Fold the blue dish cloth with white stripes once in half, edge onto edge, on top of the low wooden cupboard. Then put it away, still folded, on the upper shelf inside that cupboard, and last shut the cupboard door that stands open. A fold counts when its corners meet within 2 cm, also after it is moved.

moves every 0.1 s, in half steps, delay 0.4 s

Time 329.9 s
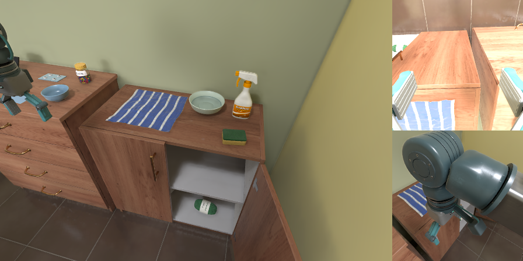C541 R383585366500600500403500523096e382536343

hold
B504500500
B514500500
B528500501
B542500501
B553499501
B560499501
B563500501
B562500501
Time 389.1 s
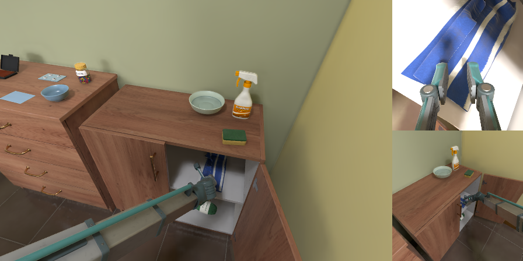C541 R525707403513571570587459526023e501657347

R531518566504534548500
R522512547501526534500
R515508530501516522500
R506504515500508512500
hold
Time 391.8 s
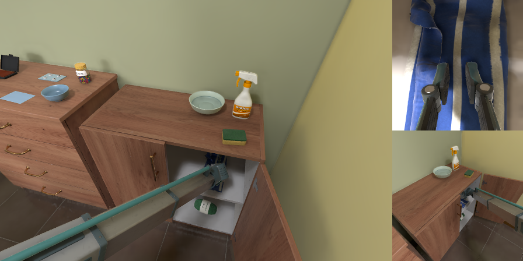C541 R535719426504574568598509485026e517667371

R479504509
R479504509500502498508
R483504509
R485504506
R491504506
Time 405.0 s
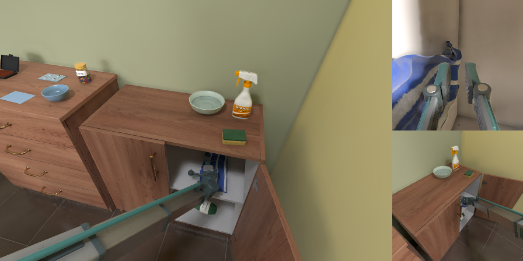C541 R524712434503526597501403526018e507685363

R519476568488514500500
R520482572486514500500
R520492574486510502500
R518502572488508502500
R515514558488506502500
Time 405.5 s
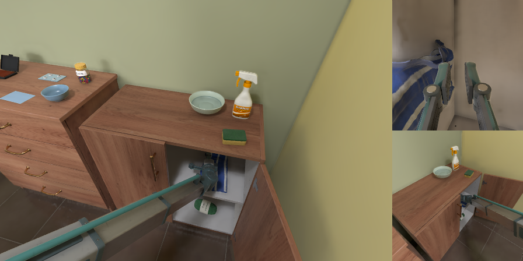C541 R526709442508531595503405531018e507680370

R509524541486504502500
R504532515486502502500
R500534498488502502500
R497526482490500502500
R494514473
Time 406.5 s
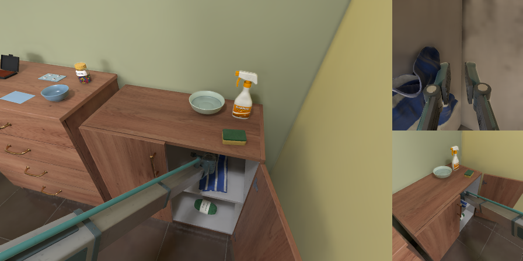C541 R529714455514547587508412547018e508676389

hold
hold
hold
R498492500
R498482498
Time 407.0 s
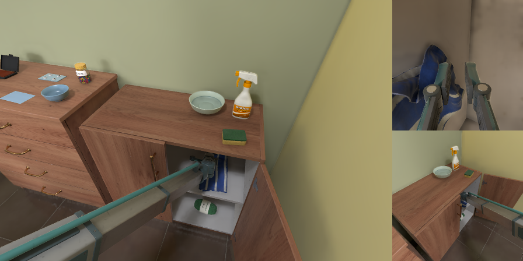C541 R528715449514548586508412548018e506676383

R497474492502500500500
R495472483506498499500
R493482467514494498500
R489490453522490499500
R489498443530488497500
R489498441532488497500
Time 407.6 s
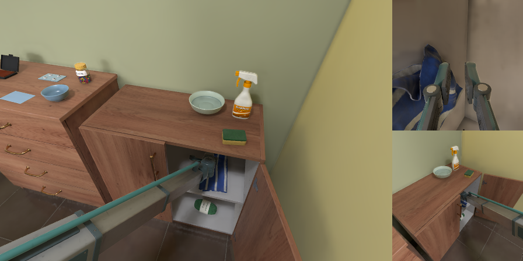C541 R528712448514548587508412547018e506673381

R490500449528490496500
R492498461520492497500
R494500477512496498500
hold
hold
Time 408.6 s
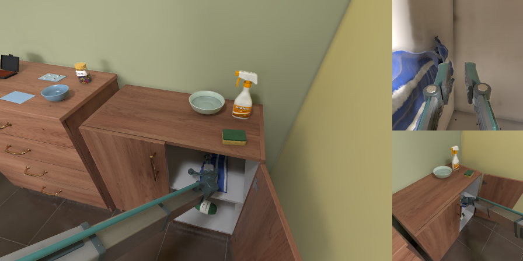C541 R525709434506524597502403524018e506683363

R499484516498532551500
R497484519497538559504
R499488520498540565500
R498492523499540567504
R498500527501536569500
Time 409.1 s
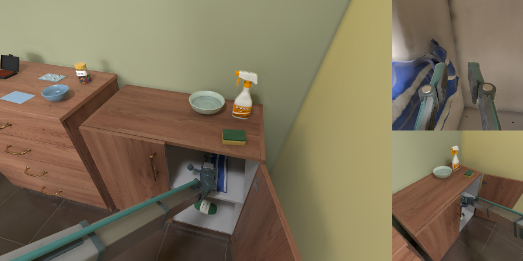C541 R525708436513527595525406523026e503680365

R500504526503534570504
R500508528505534572500
R498510529505534572504
R498512529505534572500
R498510529505532570500
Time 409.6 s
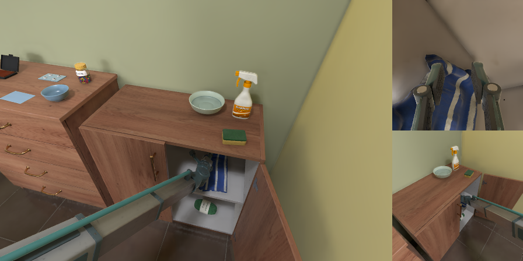C541 R524706440523537590568428512036e498675371

R500510526504530566500
R500508522503526558504
R499506516503520544500
R500504512503514530500
R499502506
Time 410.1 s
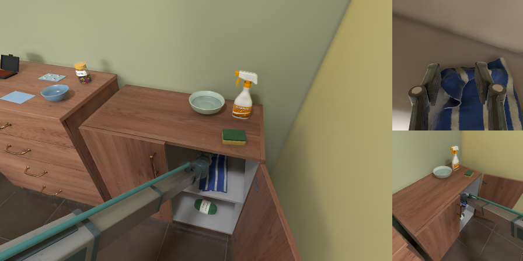C541 R524709447522547586597478487042e498672380

R500502502501504506500
R498500500
hold
hold
R513500506502496500494
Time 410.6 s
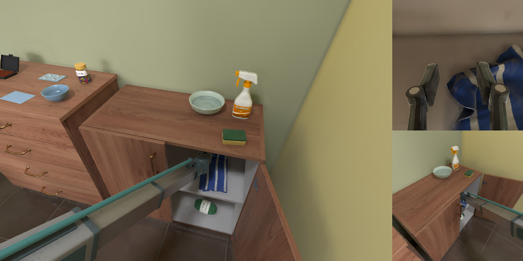C541 R524710450520550584597500477046e499671383

R526502512504490499484
R544502521506484499500
R553504528508478499476
R557506529508478499500
R552512524506478499500
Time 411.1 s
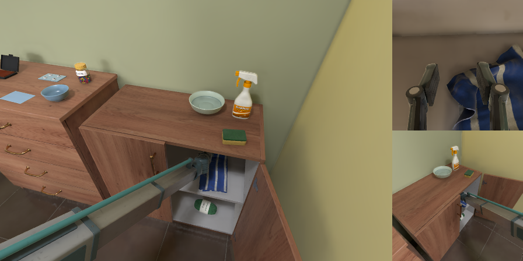C541 R526710450519549585598500479046e501671384

R534520513502482500500
R520530499498484500500
R505534491494488501500
R502534488492492501500
R500528488492494499500
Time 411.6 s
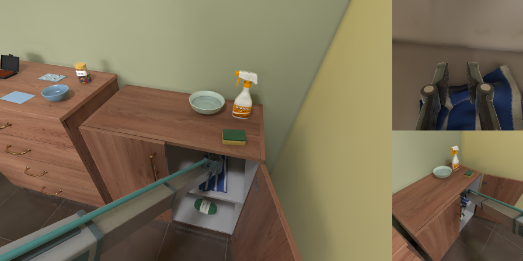C541 R536711456506545589600500493022e516675387

R501524492
R499514496496498501500
hold
R500502500498500500500
hold
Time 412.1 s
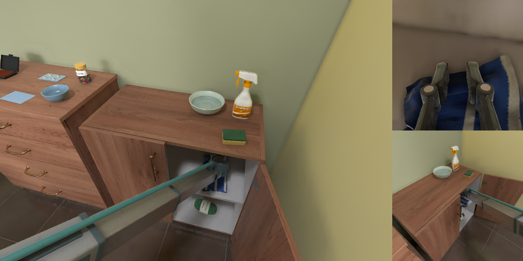C541 R537718454500549587600500501022e522679387

hold
R501502506500504500500
R502502514502508500500
R505502521502514500500
R506502525504516499500
R507502529504518499500
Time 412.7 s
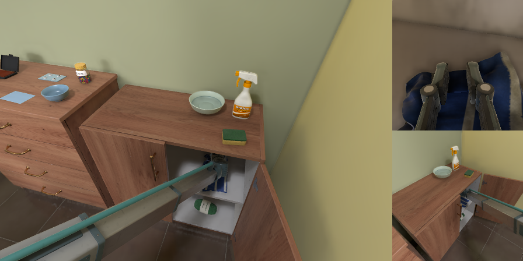C541 R537719454499550587600500501022e523680388

R505502530504520499500
R506502527502518500500
R505500521502516500500
hold
hold
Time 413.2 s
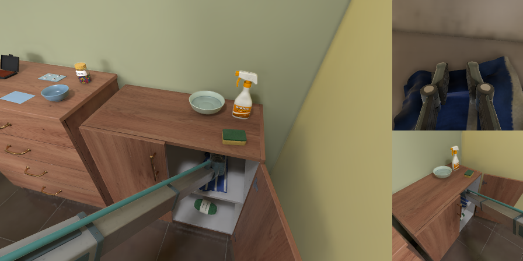C541 R538719458507548587600500492022e519681391

hold
hold
R500490498
R499480496500500500497
R495472495499496492500
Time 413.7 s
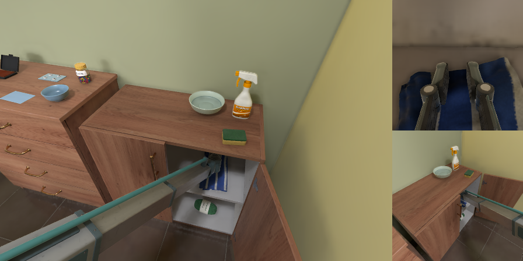C541 R539719462516547587598500482022e516682395

R491472493499492480500
R484476490498486464500
R482478489498480448500
R478480487496476436500
R476480488497474430497
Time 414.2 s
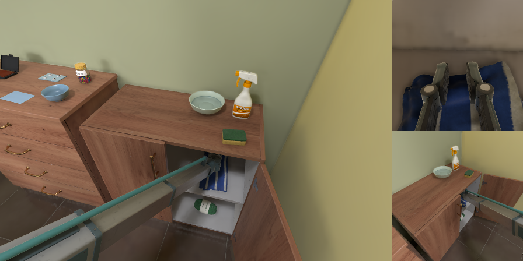C541 R538715461517547587599495484019e515678394

R475484486497472428500
R477486485494472426500
R481492485494474424500
R481496485494476424500
R483502484492476424500
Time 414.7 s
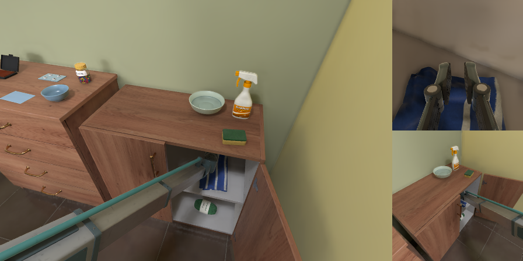C541 R533711458521540589587451501016e508678390

R483504482492476424500
R483504482492476424500
R483504482492476424500
R486502486493478430500
R486504488494480438500
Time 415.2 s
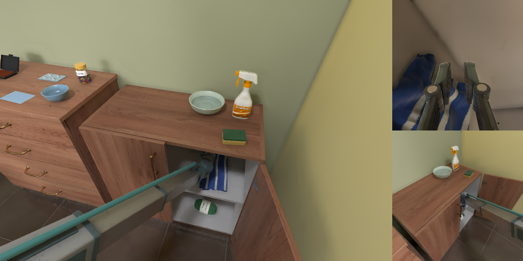C541 R530710455524531592546413518016e502681385

R488504490497486454500
R493502493497490468500
R497500496
hold
hold
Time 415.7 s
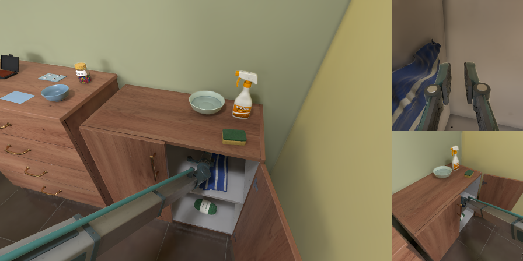C541 R526711452523524594496403525016e500685381

hold
R500500502501502504500
R498498502502504512500
R499498506502508526500
R497498509504512540500
R498496512504516552500
R496496515506518562503
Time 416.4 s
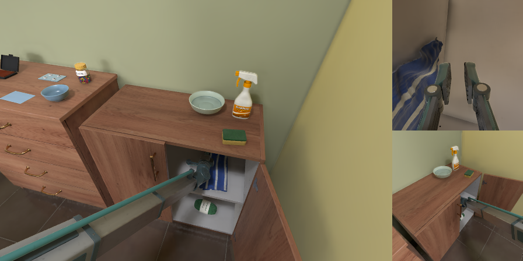C541 R526711451523523595489404526016e500686380

R497496517507520568500
R497496517507522570500
R499496516507522570500
R499496516507522570500
R501500516507524570500
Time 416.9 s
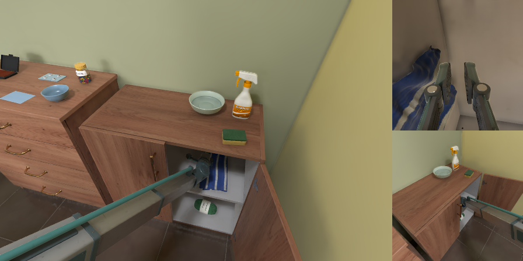C541 R525710454524528593526406522017e499682383

R499504516507526570500
R500508514507528570500
R500510514507528570503
R500510514509530567503
R500510514508530565503
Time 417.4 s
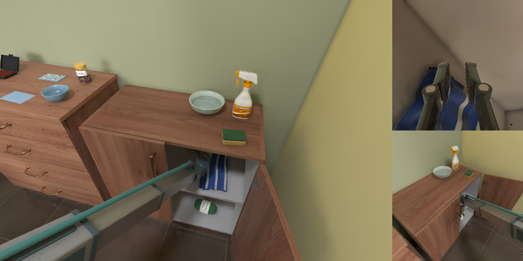C541 R525710457523536591572432509019e499678388

R500510512505528560500
R502510512504522552500
R501508508504516540500
R499506506504512526500
R498502502502506514500
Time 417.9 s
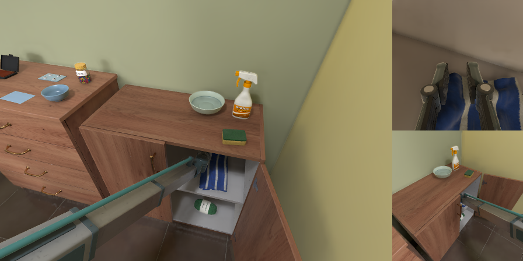C541 R525712460522541588595471489022e499677392

hold
hold
hold
R500510500497498496500
R500518500495496493500
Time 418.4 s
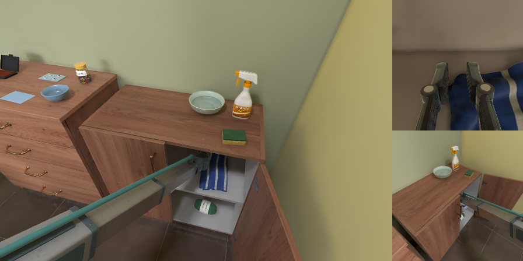C541 R525713462521545587597499477022e500677394

R500526502494496491500
R500526502495496493500
R500524500495498495500
R500520500496498499500
R498514500
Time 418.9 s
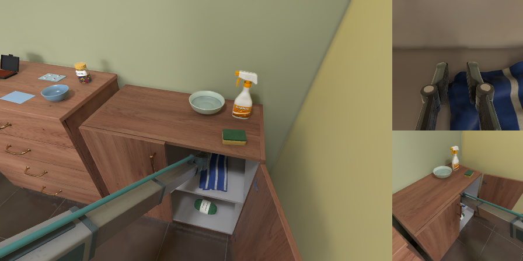C541 R525715462520546586598497478022e500678394

hold
hold
R500504500498500500490
R500502500498500500490
R500502500500500500490
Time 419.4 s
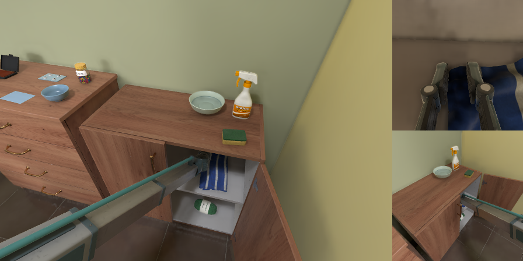C541 R525719462520548585598494480022e501681395

R500504500500500500500
R500502500500500500491
R500502500500500500494
R500502500500500500494
R500502500500500500495
R500502500500500500495
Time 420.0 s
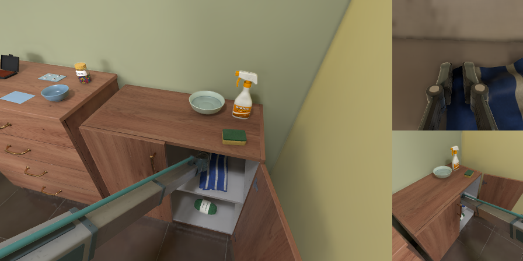C541 R525719462520548585598494480012e501681395

hold
hold
hold
hold
hold
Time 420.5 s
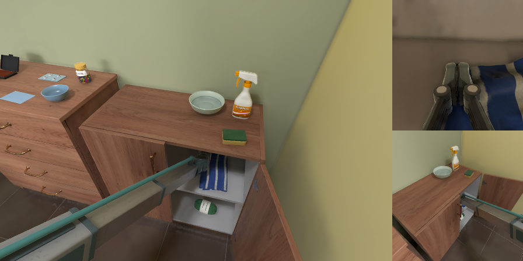C541 R525719462520548585598494480000e501681395

R502496500499498496500
R506490499498496490500
R510482496499492484500
R512476496499488478500
R509476494499488480500
R508480497499492484500
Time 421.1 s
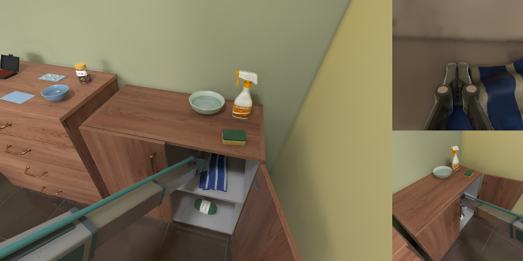C541 R525719462520548585598492481000e501681395

R504488497500496490500
hold
hold
hold
R496500503499502504511
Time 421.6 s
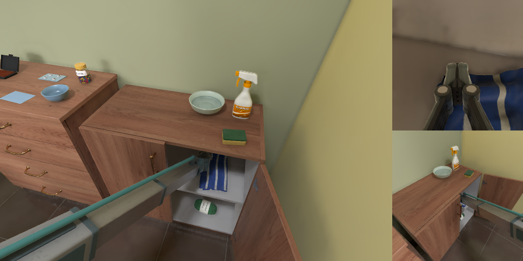C541 R527714461521546587597479488000e502678394

R492502503498504511527
R489502506497508517500
R485504504495510519538
R485504504495510519500
R486504504496508515500
hold
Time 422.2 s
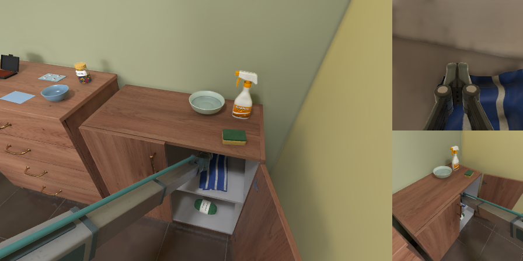C541 R526714461521547586597482487001e501677394

R496500501499502504500
R500500500
hold
hold
R502506502498500500500
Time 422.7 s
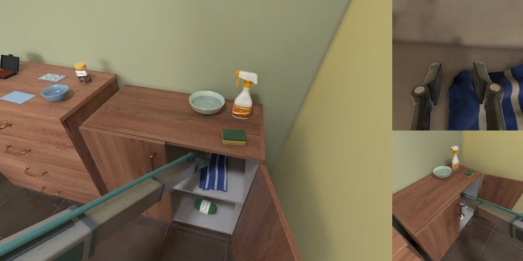C541 R524715462520551584598492481038e499675396

R502512502496498499500
R503518504494498499500
R501522504492498499500
R500520502
R500516500496500501500
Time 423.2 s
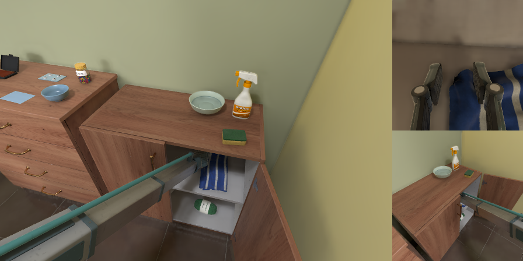C541 R524716463520552583598492481038e500676397

R500510500
hold
hold
R502506500498502500492
R504504497498502502483
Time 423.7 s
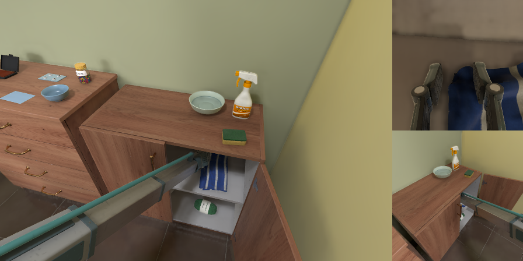C541 R524719463519555581598492483038e500677398

R506504497
R512504496500502500477
R514504498
R512504500500500500494
R512504500500500500494
R510504500
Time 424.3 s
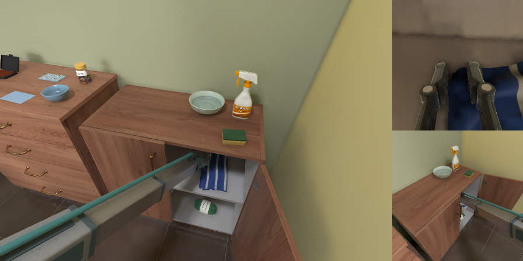C541 R525719463519556581598493482012e501677398

R508502499500500500495
R506502499
hold
hold
hold
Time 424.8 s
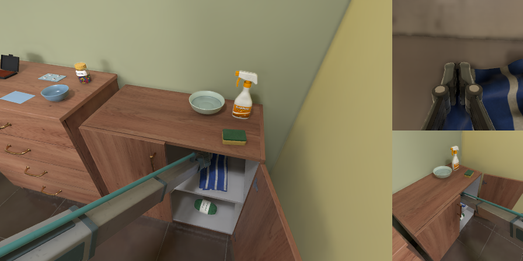C541 R527719462519556581598493481003e503677398

hold
hold
R500498500501496494500
R502490498502494488500
R501478496506488477500
R503468493509484468500
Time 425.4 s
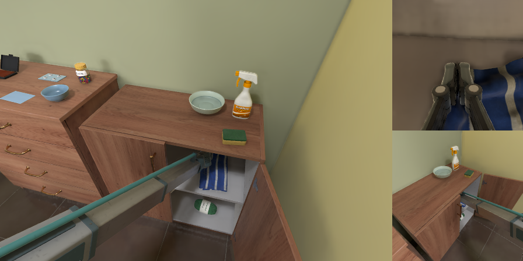C541 R528719462519556581598493481002e504677398

R505468491508480460500
R506474489505478457500
R508480489501476453500
R510484486500476451500
R510484488500476451500
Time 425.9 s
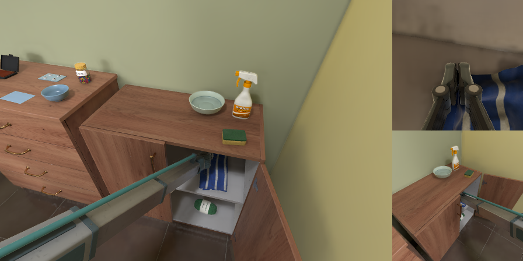C541 R528716461521550584597479488002e503677396

R510486488501478453500
R507488491500484462500
R505492493500488474500
R502496498500494486500
hold
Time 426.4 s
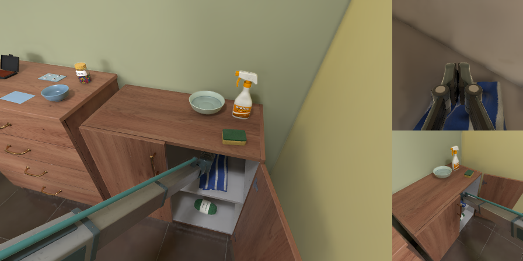C541 R530711458522540589583444505002e504678390

hold
R500500500500500498500
hold
hold
hold
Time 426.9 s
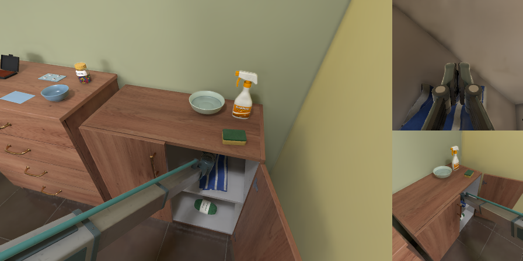C541 R531710458522538590575435509002e505678389

R506506497498500500500
R511514494494498501500
R518522489492498501500
R524526486490500502500
R530524483491502506500
R531520481491504509500
R530514483493504509500
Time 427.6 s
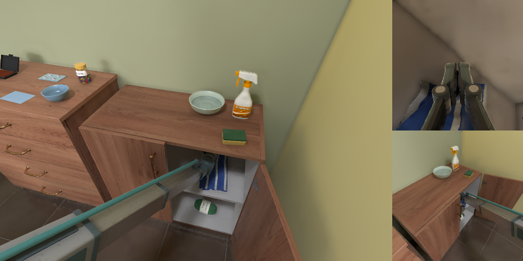C541 R532712457521540589575435511002e507679388

R524510484495504509500
hold
R507502495
R502500500498500500500
hold
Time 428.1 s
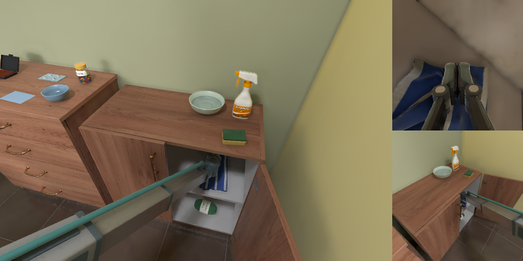C541 R538716453521546586579440513002e512679387

hold
hold
R502500498501502504500
R506500497503504508500
R511500494504506512500
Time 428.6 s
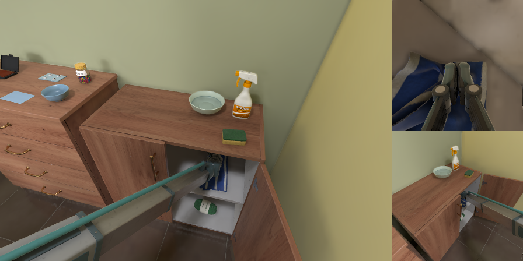C541 R539716453521547586580441513002e513679386

R513500492504508515500
R513500492503508516500
R509498494502508514516
R506494497
R502492498
R500490498
